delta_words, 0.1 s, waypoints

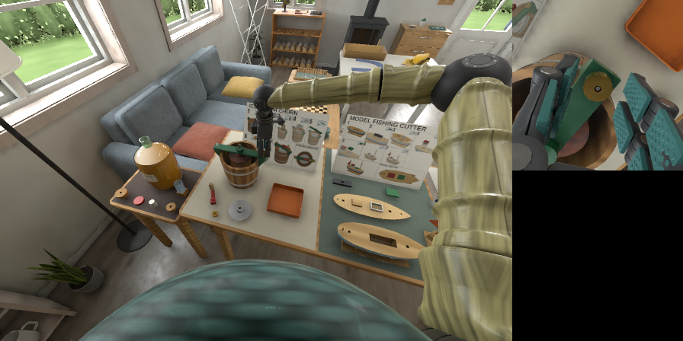R 30 556 605, 0 100 0, 8 0 -100, 45. Base. Head 1 49. Camera 1539, 0 75 66, 100 0 0

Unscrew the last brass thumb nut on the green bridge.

R down 9 tipaway 0 B500500500 E501499
